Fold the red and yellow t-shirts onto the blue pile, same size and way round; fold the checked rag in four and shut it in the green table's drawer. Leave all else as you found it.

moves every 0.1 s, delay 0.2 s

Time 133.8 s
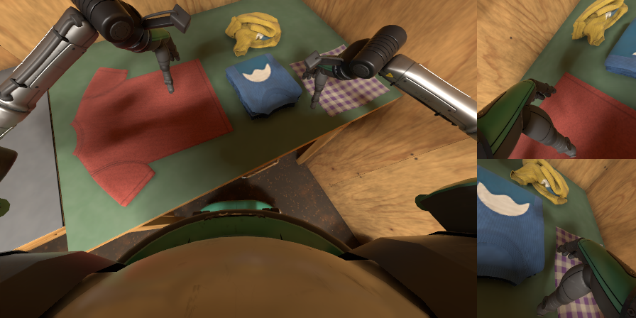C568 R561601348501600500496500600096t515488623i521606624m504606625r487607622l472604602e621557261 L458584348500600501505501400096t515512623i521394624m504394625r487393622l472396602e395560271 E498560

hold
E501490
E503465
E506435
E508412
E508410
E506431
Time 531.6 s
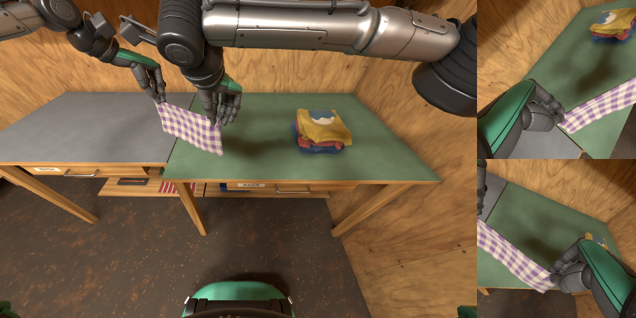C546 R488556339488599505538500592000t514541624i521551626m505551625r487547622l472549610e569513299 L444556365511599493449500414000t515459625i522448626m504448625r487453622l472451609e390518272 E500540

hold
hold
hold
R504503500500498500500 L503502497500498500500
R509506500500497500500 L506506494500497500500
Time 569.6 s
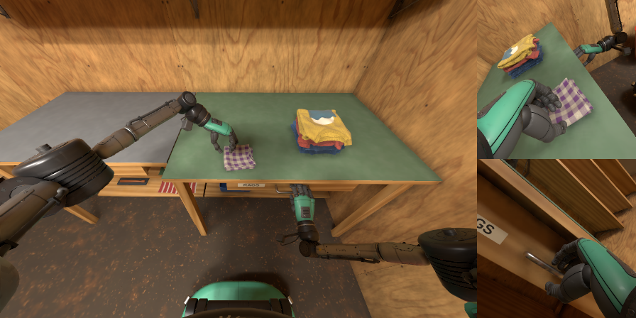C546 R561651344500547588500412547030t515524624i521570625m504568625r487569621l472572609e601581267 L490610366509599491401508493024t515473624i521434625m504434625r487433622l473431609e428557297 E500540

Ri500496500m500495500r500495500l500495500
Rt500504500i500495500m500496500r500495500l500495500
Rt500504500i500495500m500495500r500495500l500494500
Rt500504500i500495500m500495500r500495500l500494500
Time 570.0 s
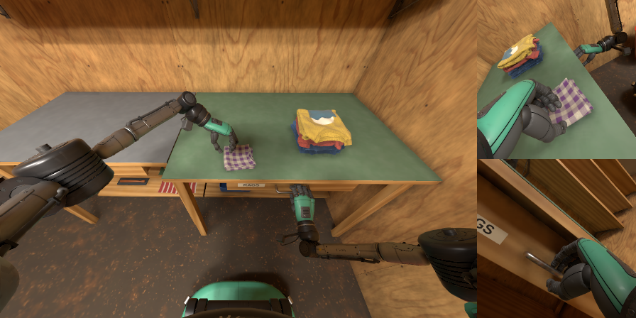C546 R561651344500547588500412547020t515529624i521564625m504563625r487563621l472566609e601581267 L490610366509599491401508493024t515473624i521434625m504434625r487433622l473431609e428557297 E500540

Rt500504500i500495500m500495500r500495500l500494500
Rt500504500i500495500m500495500r500495500l500494500
Rt500504500i500495500m500495500r501500500l500494500
Rt500504500i500495500m500495500l500497500
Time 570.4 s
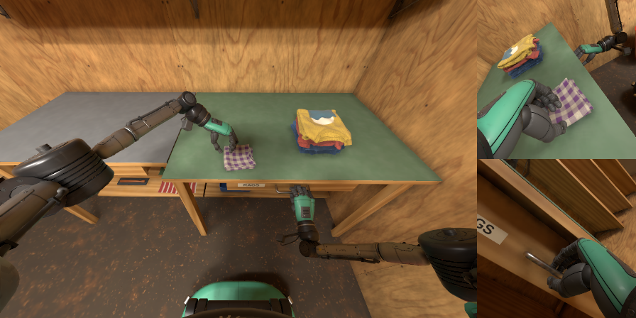C546 R561651344500547588500412547009t515534624i521558625m504557625r487558622l472558610e602581267 L490610366509599491401508493024t515473624i521434625m504434625r487433622l473431609e428557297 E500540

Rt499500500i500497500m500499500r500498499
Rt501511496i499495497m500498498r500498499l501497499
Rt502523490i499489494m500495496r500497499
Rt504530486i499485493m501492496r501496498l501496499
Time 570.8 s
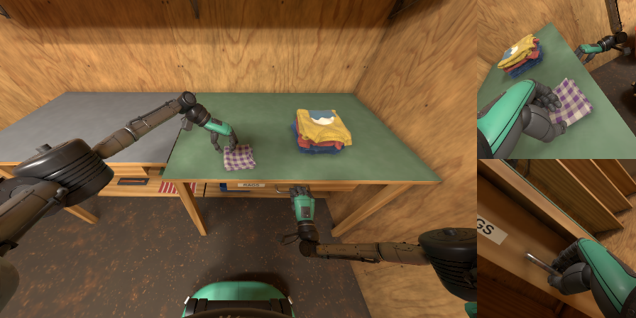C546 R561651344500547588500412547003t515536625i521554626m504553626r488557622l472555610e602581267 L490610366509599491401508493024t515473624i521434625m504434625r487433622l473431609e428557297 E500540

Rt503527487i499487494m501493496
Ri499487494
Rm500494497l501495498
hold
hold
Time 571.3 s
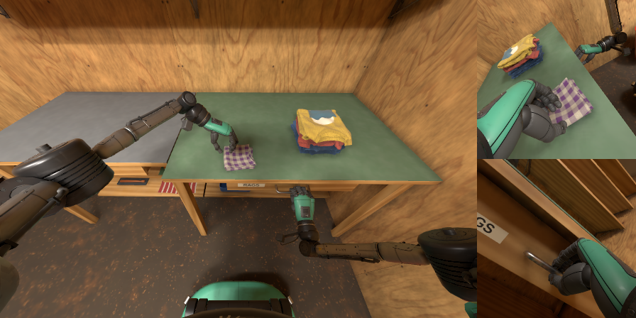C546 R561651344501547588499412547000t516539623i521552624m505551624r488556621l472555610e601581267 L490610366509599491401508493024t515473624i521434625m504434625r487433622l473431609e428557296 E500540

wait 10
R499499496
R499499494
R499499491
R499499489 L500499499
R499499488
